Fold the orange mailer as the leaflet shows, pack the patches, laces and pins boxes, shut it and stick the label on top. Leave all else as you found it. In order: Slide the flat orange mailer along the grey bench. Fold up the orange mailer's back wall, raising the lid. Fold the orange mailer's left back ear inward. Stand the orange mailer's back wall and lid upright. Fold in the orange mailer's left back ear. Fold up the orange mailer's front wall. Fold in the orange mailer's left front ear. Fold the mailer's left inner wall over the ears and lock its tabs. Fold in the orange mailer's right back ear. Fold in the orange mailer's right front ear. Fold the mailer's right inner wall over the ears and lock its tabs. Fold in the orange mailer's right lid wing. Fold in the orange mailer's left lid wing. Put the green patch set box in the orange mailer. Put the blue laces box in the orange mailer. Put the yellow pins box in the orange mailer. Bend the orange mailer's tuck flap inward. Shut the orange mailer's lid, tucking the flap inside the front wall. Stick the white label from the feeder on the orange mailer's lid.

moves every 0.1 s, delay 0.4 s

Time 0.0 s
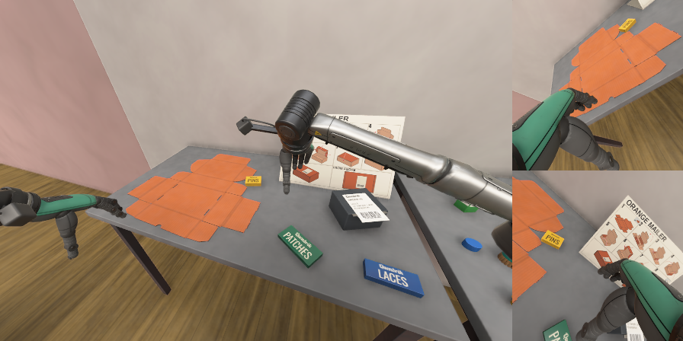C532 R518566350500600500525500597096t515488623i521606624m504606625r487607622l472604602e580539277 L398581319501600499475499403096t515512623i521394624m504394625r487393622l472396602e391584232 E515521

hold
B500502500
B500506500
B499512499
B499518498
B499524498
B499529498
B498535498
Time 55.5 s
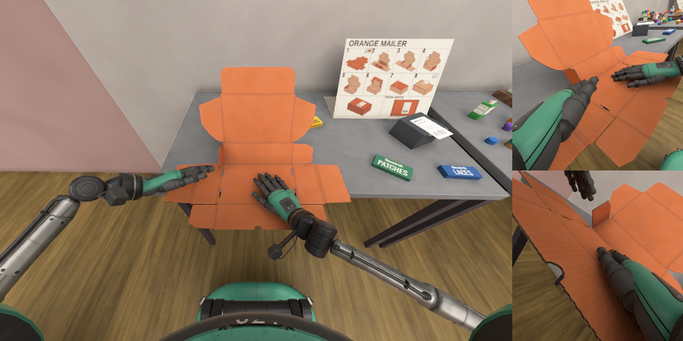C551 R511629318481591536454459579029t556604574i527644597m504653602r482645598l460623586e604586237 L458607311549586486454513412030t556396575i527356597m504347602r482355597l460377585e391579220 E500543

Rt501500499 L523501528500496499500
L512501532
Rt499500500m496483515 L499500525500500501500
Rt499500500 L486500512501502503500
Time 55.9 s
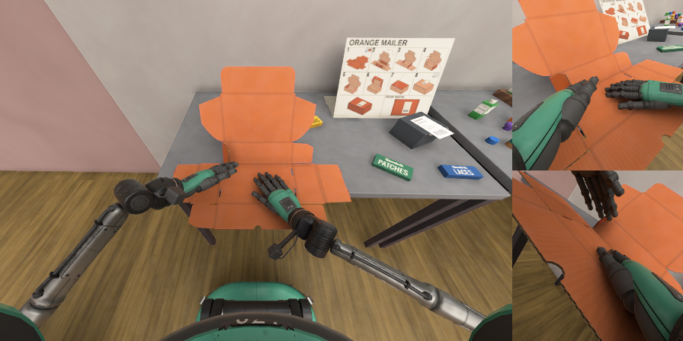C551 R511629318481591536454459579030t556604575i527644597m504654602r482645597l460623586e604585237 L479607315553584494470512405030t556396575i527356597m504347602r482355597l460377585e402589224 E500543

L475503503501503505500
L470507501501505507500
R504516502 L468511503501507509500m496501502
L469514506500509512500m494503504
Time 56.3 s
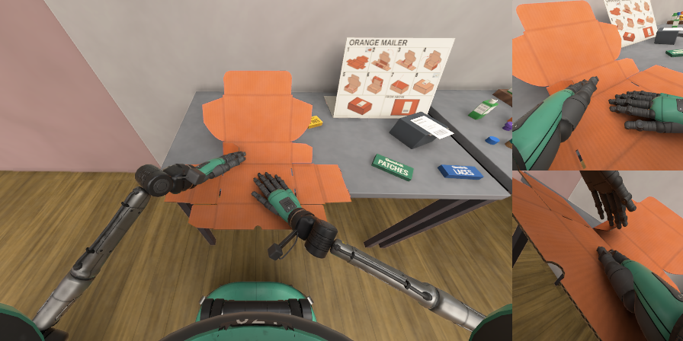C551 R511629318481591536454459579030t556604574i527644597m504654602r482645597l460623586e604585237 L484607325554584495472512405030t556396575i527356597m504347602r482355597l460377585e408593234 E500543

L470515509500510513500m492504505
L470518511499511513500m489506508
L469519512497511513500m486507511
L469519511495510512500m485510515
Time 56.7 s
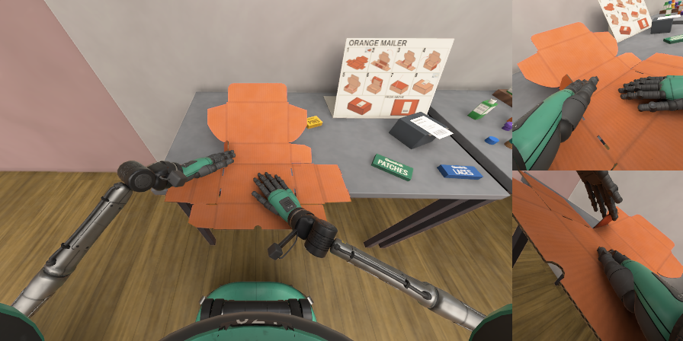C551 R511629318481591536454459579030t555604574i527644597m504654602r482645597l460623586e604586237 L471608325544590495461514409033t556396575i527356597m514342595r482355597l460377585e401588234 E500543

L469519511494509510500m484513520
Ri499491508 L471511515496509508500m492510512
L475506514497508507500m496506507
L480505512498505505500r501499499
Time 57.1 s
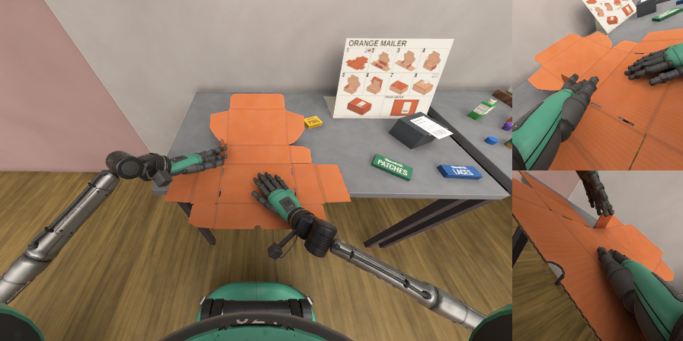C551 R511629318481591536454459579030t555604574i527644597m504654602r482645597l460623586e604586238 L459611330528596495445512417036t556396575i527356597m512336585r482355597l460377585e395583239 E500543

Ri498490509r500497503 L486504509499502503500r502498498
Ri498492508m495482516 L491503506m489508509
L493501500499497501500r503497497
L491499495499495500500m487509510r503497496
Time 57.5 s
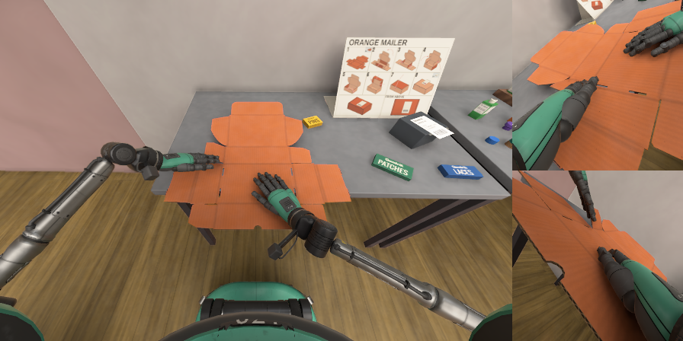C551 R511629318481591536454459579030t555604574i527643596m505654602r482645597l460623586e604586237 L449616333517598488433502425031t556396575i527356597m509344599r481357599l460377585e393579244 E500543

L487498489499493498500m486510511r503497496
L483498486501493496500m486511511e490495472
Ri499492509 L478502491504497494500m486512511r504496496
L474509503510503493500m490511509
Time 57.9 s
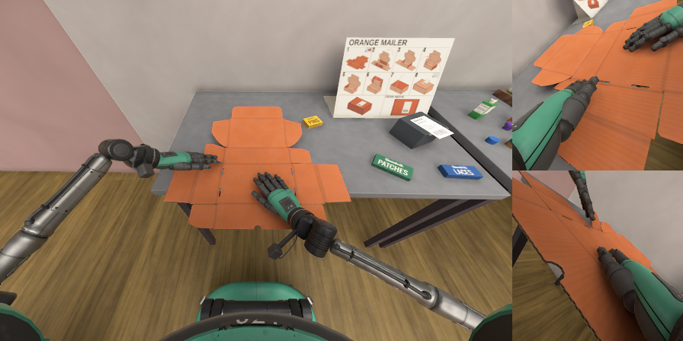C551 R511629318481591536454459579030t555604574i527643596m505654602r482645597l460623586e603586237 L446616333515598488431502427032t556396575i527356597m511343598r481357599l460377585e392578246 E500543

Ri499491510 L472514513513507493500m500501501r500500501
L471516517514508493500m502495496r499501501
L471516518515509493500m503494495r499502502
L470517518515509493500m507494494
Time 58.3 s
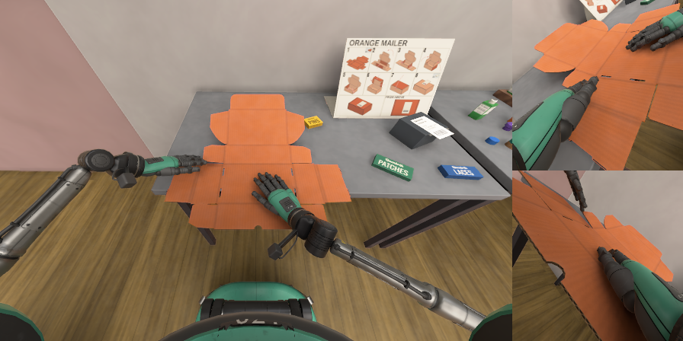C551 R511629318481591536454459579030t555604574i526644596m504653602r482645597l460623586e604586237 L439615329523597493435510424026t556396575i527356597m496354609r484353595l460377585e389577237 E500543

Ri499491509 L478513514511507495500m507496496r500501500
Rm496482516 L490507508505504498500r500501500
Lr499497496
Rr501498503 L500501501500500500500
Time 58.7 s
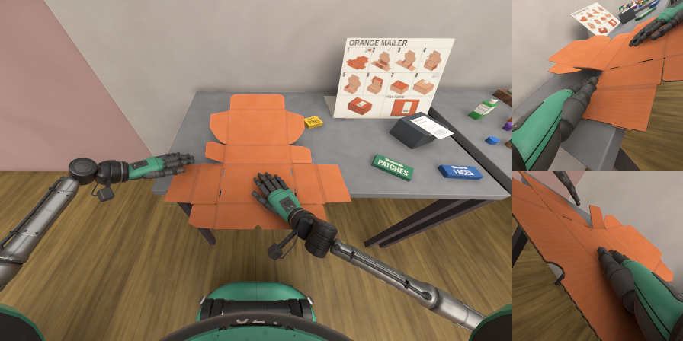C551 R511629318481591536454459579030t555604574i526644597m504653602r482645597l460623586e604586237 L429620334532594508430529435028t556396575i527356597m497351606r483356599l460377585e392580234 E500543

L500501501
hold
Ri500491509 L504491501498499503500
Rm497482516 L508476498496498507500r500497496
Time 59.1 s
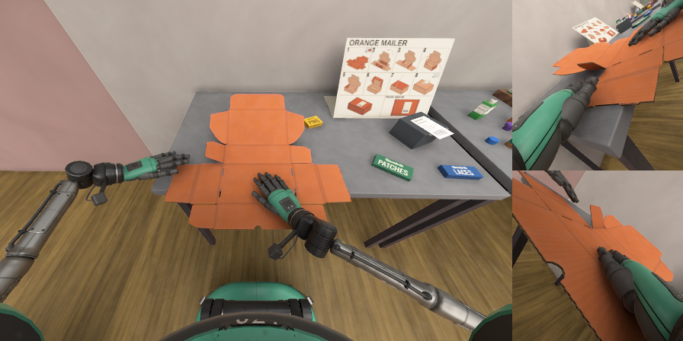C551 R511629318481591536454459579030t555604574i526644597m504653602r482645597l460623586e604585237 L424623338537591516428539443030t556396575i527356597m504347602r483359603l460377585e395583238 E500543

L514467494494497511500
L519468491491496514500
L522471491490495516500
L523473491490495517500
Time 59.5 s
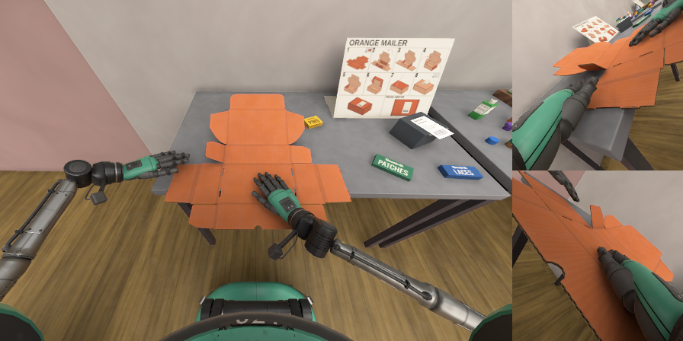C551 R511629318481591536454459579030t555604574i527644597m504653602r482645598l460623586e604586237 L424621337535592515427537442030t556396575i527356597m504347602r482358602l460377585e395582237 E500543

Rr500497502 L523474491490496517500
L523475492489495516500
Ri499491509r500498501 L521484495491495513500
Rm496482515r500497503 L520497500494497509500
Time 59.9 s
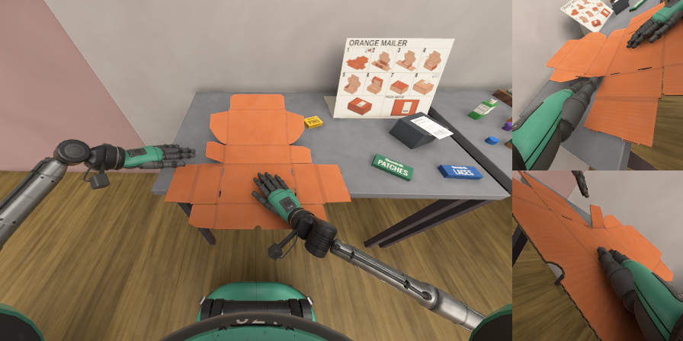C551 R511629318481591536454459579030t555604574i527644597m505653602r483645598l460623586e604586237 L431608333514599505426514435030t556396575i527356597m504347602r483358602l460377585e386573236 E500543

L516511504497499505500
L511520508
Rm496482516 L502523509
Rm496481516 L493522509
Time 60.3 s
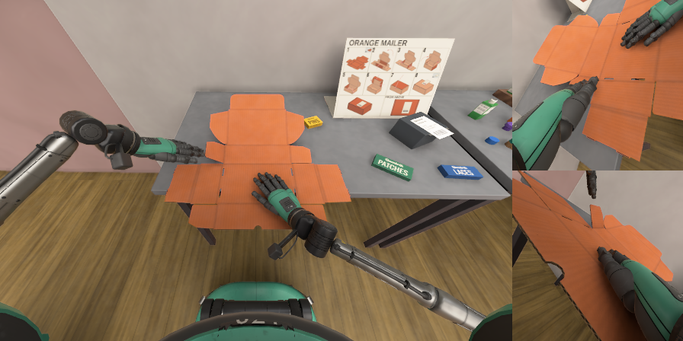C551 R511629318481591536454459579030t555604574i527644597m505653602r483645597l460623586e604586237 L439599329493599492430489430030t556396575i527356597m504347602r483358602l460377585e384567246 E500543

Rm496482516 L488521509
Rr500497504 L489521509r500496495
Ri499491508 L493519508r500496494
L495515506
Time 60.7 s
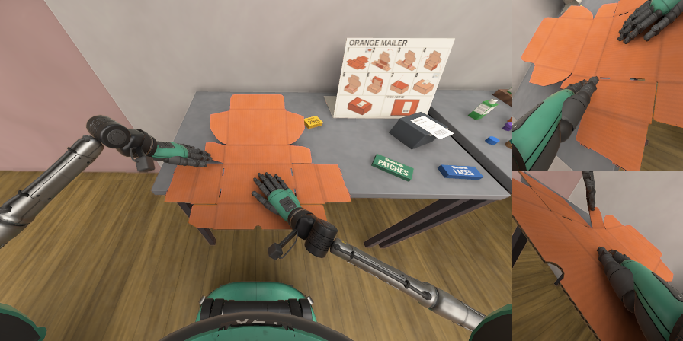C551 R511629318481591536454459579029t555604574i527643597m505653602r483644597l460623586e604585237 L442606331490599490430486430030t556396575i527356597m505347602r482358602l460377585e388571250 E500543

Rr500498502 L497509504m499500501r500497496
Ri498490509 Lr500501500
Ri498490510 L500502502
Rm496482517r500498503 Lm498501501r500496495
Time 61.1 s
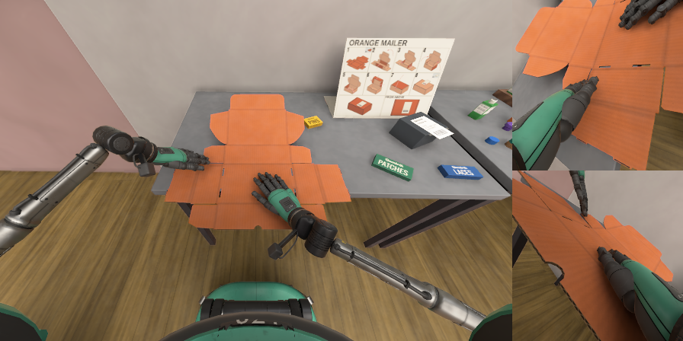C551 R511629318481591536454459579029t555604574i527643597m505653602r482645598l460623586e604586237 L439613334490599490430486430030t556396575i527356597m505346601r482358601l460377585e389572249 E500543

hold
Ri499490510 Lm498501501
Rm496483516r500498502 Lm498500499
Rm496483515r500499501 Lm498501500
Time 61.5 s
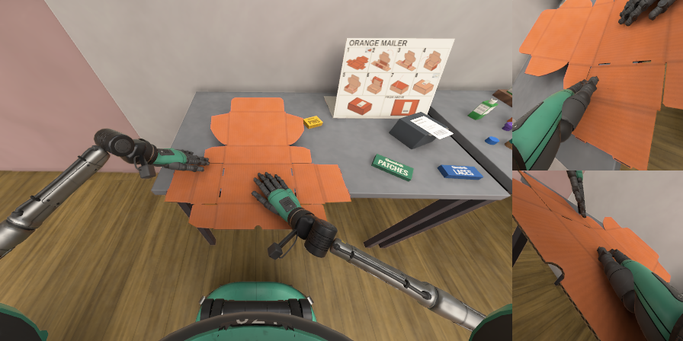C551 R511629318481591536454459579029t555604574i527643597m504653602r482645597l460623586e604586237 L438615334491599491430487430030t556396575i527356597m505346601r483361604l460377585e389572249 E500543

L496499501m498499498r500501500
Rr500498502 L489493499m498499498r500497497
L483487498
Rm496482516 L479482499m500497496
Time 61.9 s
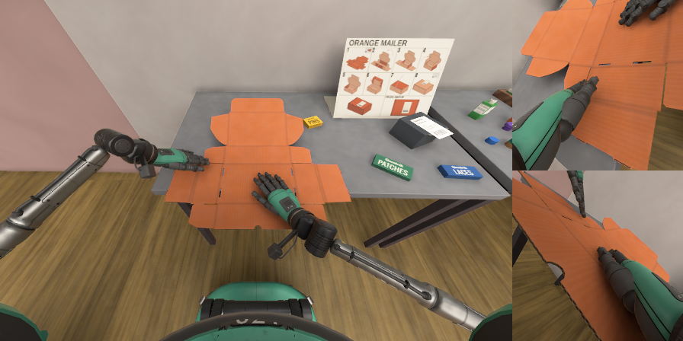C551 R511629318481591536454459579029t555604574i527643597m504654602r482645598l460623586e604586237 L438615334491599491430487430030t556396575i527356597m505347603r483358601l460377585e389573249 E500543

L482489508502502497500m501497496r500500499
L488502523506505493500r500500499
Ri499490510 L495516536510507490500m501497496r500501500
L499522544512508489500r499497496
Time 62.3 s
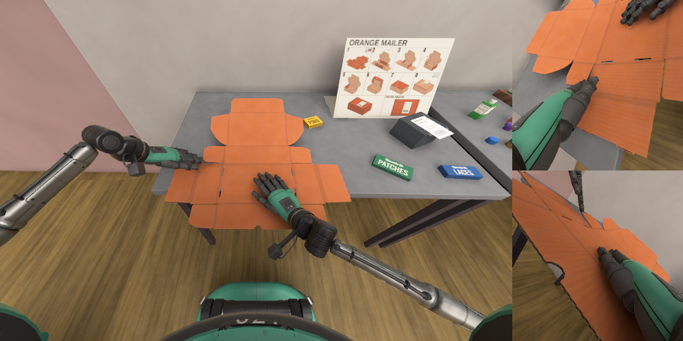C551 R511629318481591536454459579029t555604574i527643597m504653602r482645597l460623586e604586237 L433611333490599491430487430029t556396575i527356597m503349605r483356599l460377585e386570247 E500543

L501525547513509488500r499496495
L501526548513509488500
Rm496482515 L500527548513509488500
Ri499491510 L500526548514509488500
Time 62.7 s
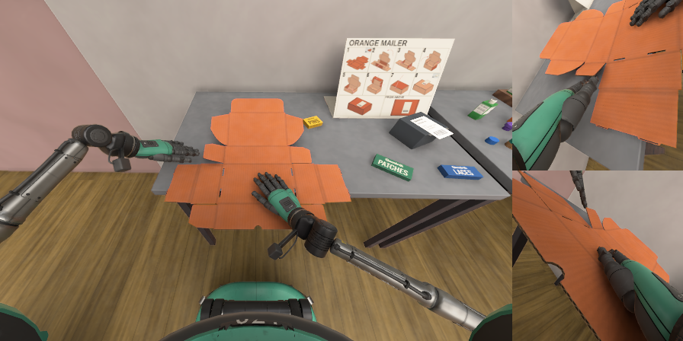C551 R511629318481591536454459579029t555604574i527643597m504653602r482645597l460623586e604586237 L429613343501600501424501435029t556396575i527356597m504349605r483360603l460377585e387571248 E500543

L502520537511506491500
L502510519506503496500
Ri499492509
Ri499491509 L499501501500500500500
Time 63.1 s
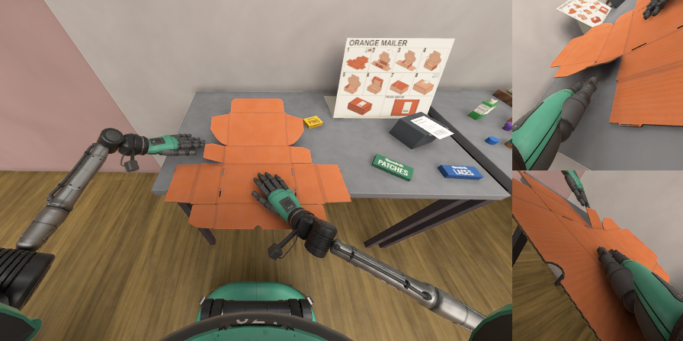C551 R511629318481591536454459579029t555604574i527643597m504653602r482645597l460623586e604586237 L430623362520596518419526448029t556396575i527356597m504349605r483358602l460377585e399579259 E500543

Ri499491509m496482516
hold
L500504509500500501500
L499508521
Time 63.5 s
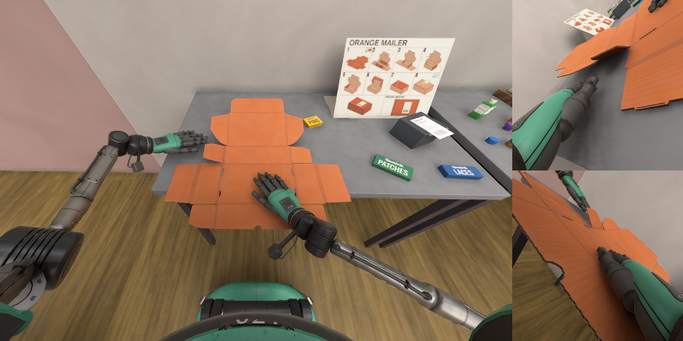C551 R511629318481591536454459579030t555604574i527644597m504653602r482645597l460623586e604585237 L431626369527593525419535454029t556396575i527356597m504349605r483358602l460377585e407579268 E500543

Ri499492508 L506508526500500501500
L518506522
Ri499491509 L527503518
Ri499490509 L531502515m500498497
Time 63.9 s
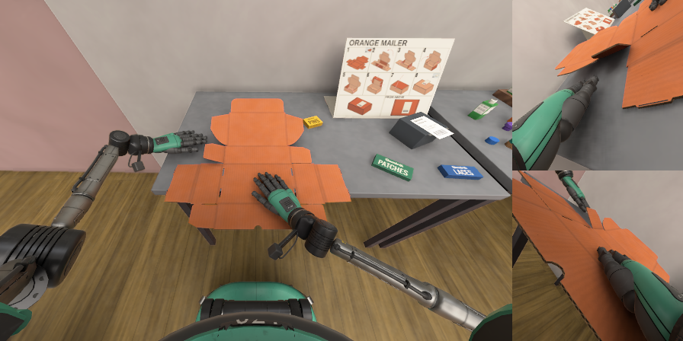C551 R511629318481591536454459579030t555604574i527644597m504653602r482645597l460623586e604585237 L431627371526593525419535454029t556396575i527356597m504349605r483358602l460377585e407579269 E500543

L532502515m500498497
L532502515
Ri499490510 L531501512m500497496
Ri499489510m496482517 L530500507499500499500
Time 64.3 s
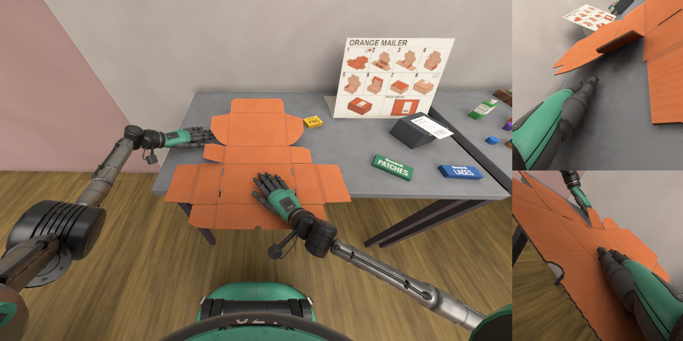C551 R511629318481591536454459579030t555604574i527644597m504653602r482645597l460623586e604586237 L439628379526593525418535454029t556396575i527356597m504348604r483358602l460377585e415575279 E500543

Rr501498503 L529498503499500498500m501497495
Ri499489511 L529495500498500497500
Rm496483516 L528487495498501496500m500497496
Rm496484515r500499501 L524478491497502493500
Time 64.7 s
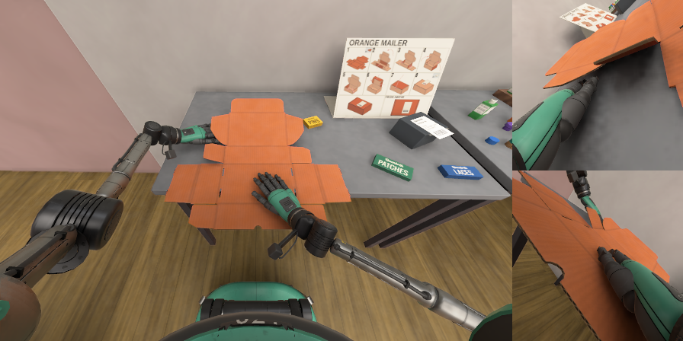C551 R511629318481591536454459579029t555604574i527643596m504653602r482645597l460623586e604586237 L451628384526593525418535454029t556396575i527356597m504348604r483358602l460377585e422574283 E500543

Ri499490510 L517474485495506491500
L510475480491510491500
Ri499490510 L506480476488512494500
L503485476485512497500
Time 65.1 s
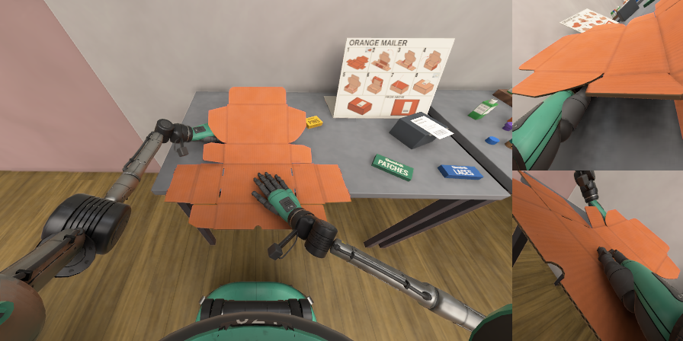C551 R511629318481591536455459579029t555604574i527643597m504654602r483645598l460623586e604586237 L463624382531593522420538454029t556396575i527356597m505348604r483358602l460377585e424577282 E500543

L502489476483511500500
L501491478483510502500
Rm496484515 L502491479483509504500t500500499e497487509
L502491480482508505500
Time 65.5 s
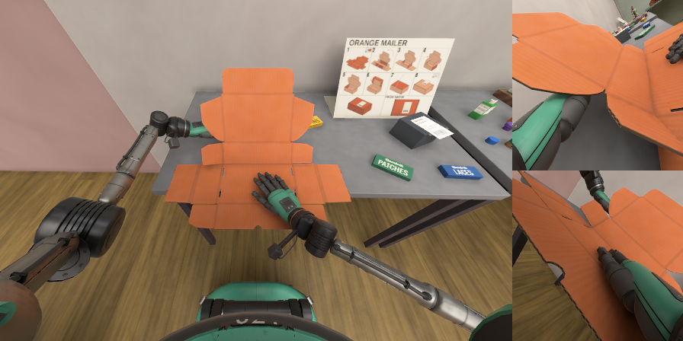C551 R511629318481591536455459579030t555604574i527643597m504654602r482645597l460623586e604586237 L468613373542591506418541460029t556396575i527356597m504348604r483358602l460377585e422577281 E500543

Rm496484514 L501491480482507506500t501500499
L502492480482506507500t502500500
L503493479482505506500t503500500
Rm496482515 L503494477483504505500t501500500
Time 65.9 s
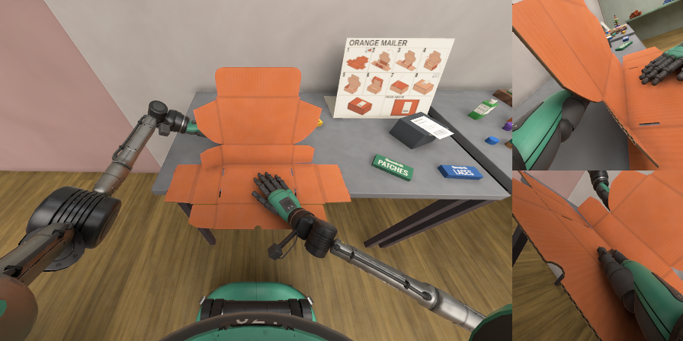C551 R511629318481591536454459579030t555604574i527643597m504654602r483645597l460623586e604586237 L468609362538590479411528463029t554396574i527356597m504348604r483358602l460377585e421573284 E500543

L503496474483504505500t502501500
L504497473483503505500
Ri499490511m496481516 L505497471487503506500
Rm496482516 L506499469493503508500
